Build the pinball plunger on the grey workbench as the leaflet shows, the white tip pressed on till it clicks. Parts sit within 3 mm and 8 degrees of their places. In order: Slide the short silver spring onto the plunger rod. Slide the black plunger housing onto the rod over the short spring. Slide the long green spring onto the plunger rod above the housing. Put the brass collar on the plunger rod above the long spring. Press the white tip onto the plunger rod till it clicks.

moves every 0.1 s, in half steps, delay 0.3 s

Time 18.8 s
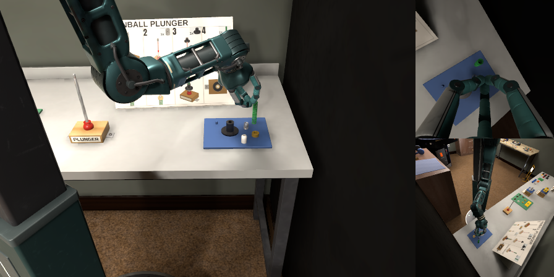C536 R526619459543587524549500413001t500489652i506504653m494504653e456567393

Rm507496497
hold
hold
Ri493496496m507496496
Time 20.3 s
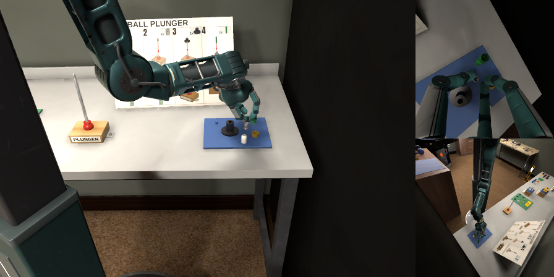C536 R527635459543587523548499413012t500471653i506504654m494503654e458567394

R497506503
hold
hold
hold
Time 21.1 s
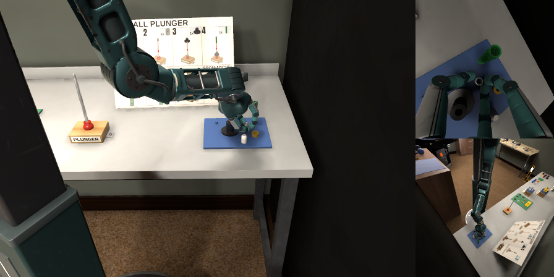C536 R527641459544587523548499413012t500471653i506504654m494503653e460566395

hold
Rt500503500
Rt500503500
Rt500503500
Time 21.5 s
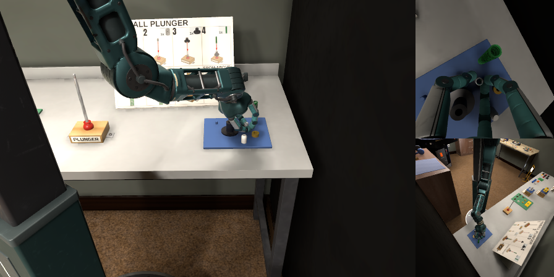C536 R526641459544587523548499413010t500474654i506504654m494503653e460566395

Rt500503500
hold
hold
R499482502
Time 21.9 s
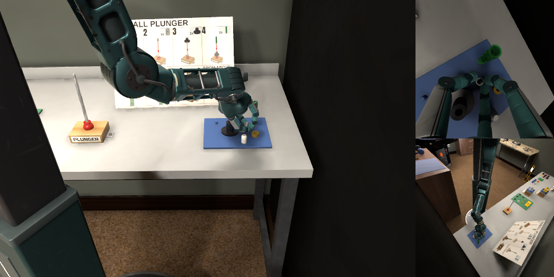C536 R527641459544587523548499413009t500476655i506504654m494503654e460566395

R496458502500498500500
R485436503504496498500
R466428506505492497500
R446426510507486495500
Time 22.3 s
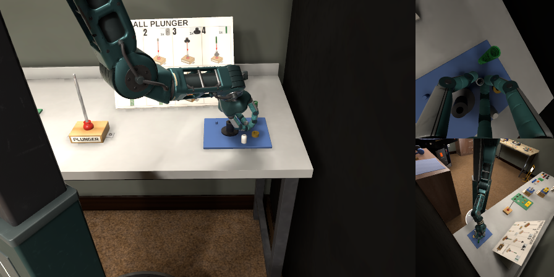C536 R526639459543587523549499413009t500476655i506504654m494504654e459566395

R429428511505480494500
R417436512504472495500
R413444514504468495500
R415454515505464497500
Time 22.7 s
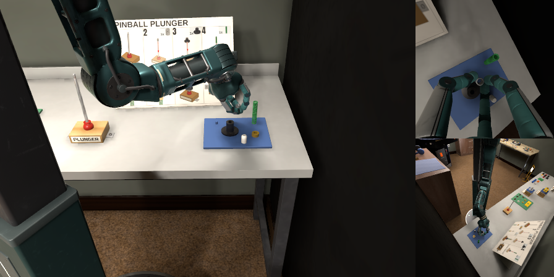C536 R518624461544585530555501417009t500476655i506504654m494504654e451568390

R419460514505462497500
R423466512507464498500
R426470511506464499500
R427472510503464497500
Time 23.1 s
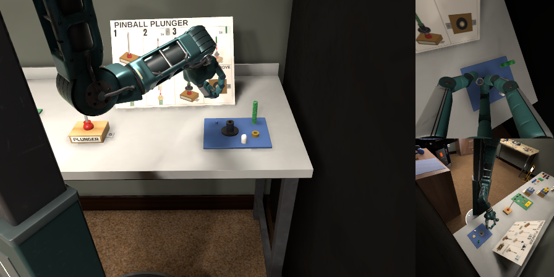C536 R497611464537582544576501435009t500476655i506504654m494504654e441569383

R427474510498464493500
R427476510495464493500
R427476510495462493500
R427476507497464495500
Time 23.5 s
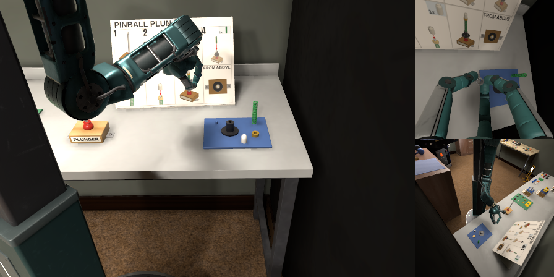C536 R481605466526580554590499457009t500476655i506504654m494504654e438568379

R425478506497464495500
R425480506497464495500
R427480504497462497500
R428480503496464502500
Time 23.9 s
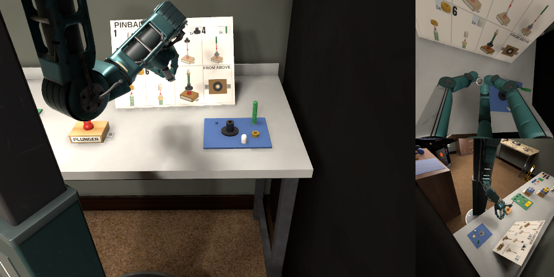C536 R465600468516581557598494482009t500476655i506504654m494504654e439568378

R428482500493464505500
R424482497492464506500
R419482495492464506500
R411480492493464505500
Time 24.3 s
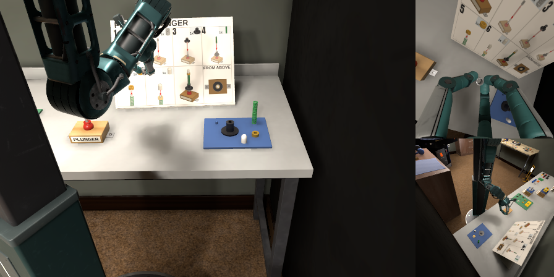C536 R449596468501583556599493509009t500476655i506504654m494504654e441569380

R405480487493464505500
R402480481495468503500
R403482477495474503500
R412486474496482502500
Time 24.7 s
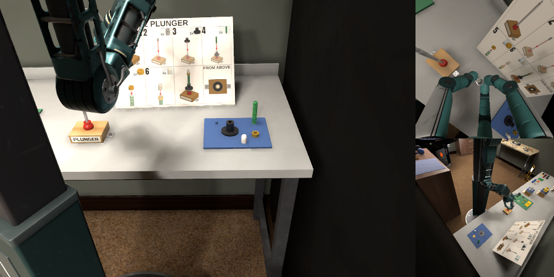C536 R432593467486585551595497532009t500476655i506504654m494504654e443569383

R427490476496490502500
R446500481497494500500
R463506485
R481504492
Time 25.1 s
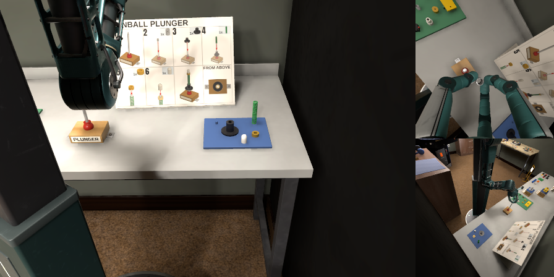C536 R411589461477587544588499548009t500476655i506504654m494504654e443569385

hold
hold
hold
hold
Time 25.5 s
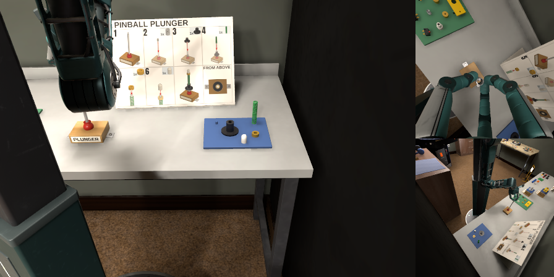C536 R406590459477587543587499549009t500476655i506504654m494504654e443569384

R500502503
R501502506
R502504504
R502506501
R502512501
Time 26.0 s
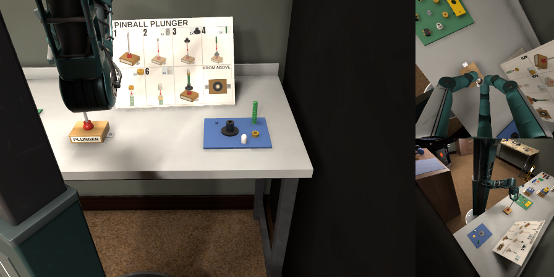C536 R406590459476587543587499549009t500476655i506504654m494504654e443569384

R500514500
R501516498
R500516500
R500514500
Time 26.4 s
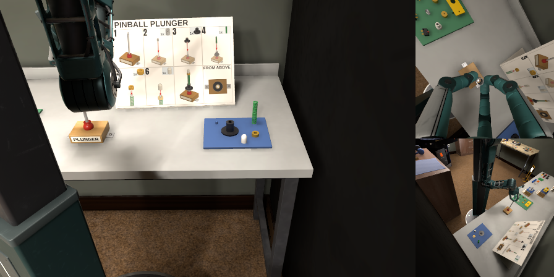C536 R406591460476587544587499549009t500476655i506504654m494504654e443569384

R500512500
hold
R500502500
hold
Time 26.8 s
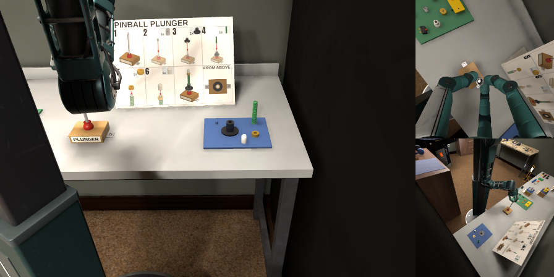C536 R406595460476587543587499549009t500476655i506504654m494504654e443569382

hold
R500518500
R500540500
R500554500
R500558500
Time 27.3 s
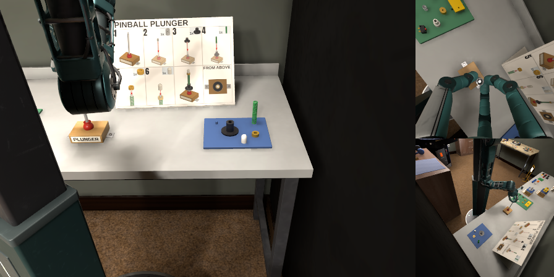C536 R406596460476587544587499549009t500476655i506504654m494504654e443569382

R500562500
R501564498
R501564498
R500562500
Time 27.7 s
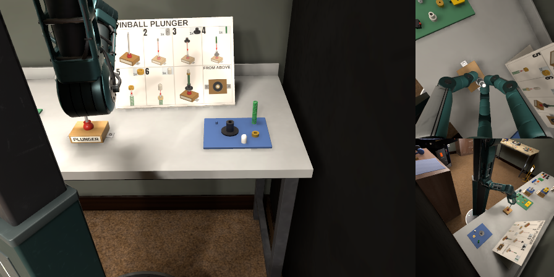C536 R406606460476587543587499549009t500476655i506504654m494504654e443569379

R500560500
R500556500
R500546500
R500536500
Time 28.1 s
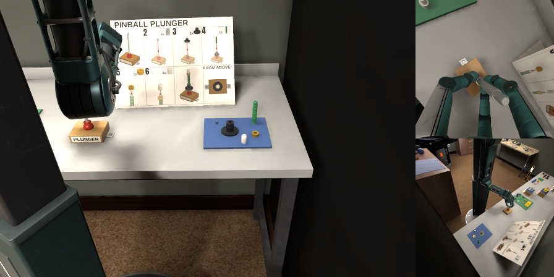C536 R406621460476587543587499549009t500476655i506504654m494504654e444569378

R500520500
hold
hold
Rt500497499
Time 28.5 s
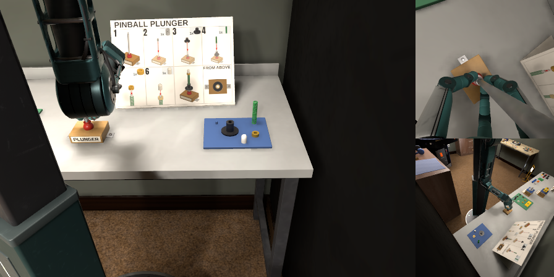C536 R406630460476587543587499549009t500476655i506504654m494504654e443569379

hold
Rt500497499
Rt500497499
Rt500497499
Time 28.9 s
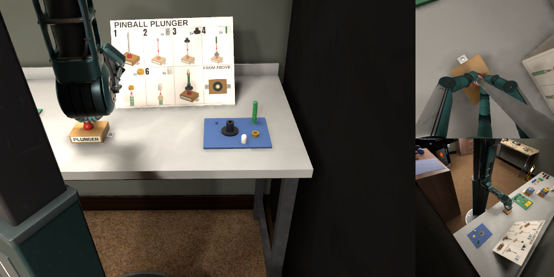C536 R406630460476587544587499549010t500475654i506504654m494504654e443569379

Rt500497499
Rt500496499
Rt500495499
Rt500495500
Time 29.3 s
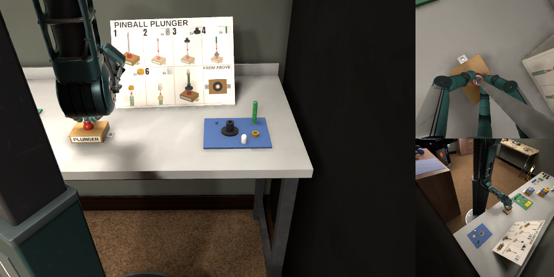C536 R406630460476587544587499549012t500471653i506504654m494504654e443569379

Rt500495500
hold
hold
R504494498
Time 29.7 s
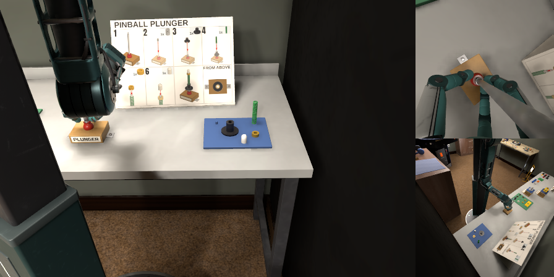C536 R406630460476587544587499549016t500465652i506504654m494504654e443569379

R509488495
R513480485
R517474473
R525462461
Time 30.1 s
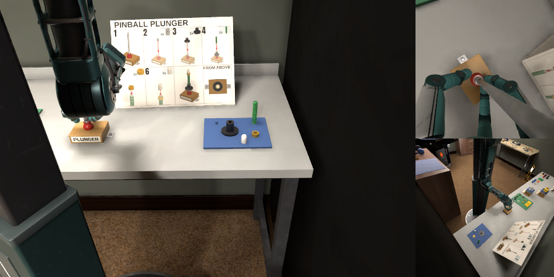C536 R407629459476587544587499549017t500463652i506504654m494504654e443569378

R536456460
R560462484497504500500
R584476515496510499500
R597484530494520498500
